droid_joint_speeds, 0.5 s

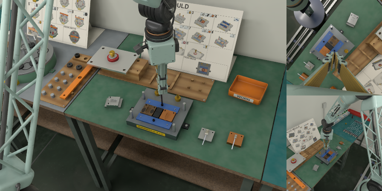R joints 11 27 121 0 32 45, 640 -123 913, 0 0 -100, 84 55 0, 3. Torso joints 34. Base. Camera -55 -458 1672, 60 36 -72, 44 -90 -9

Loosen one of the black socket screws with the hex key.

[0.00, -0.01, 0.02, -0.01, -0.01, 1.55, 1.00, 0.000, 0.000, 0.000, 0.000]
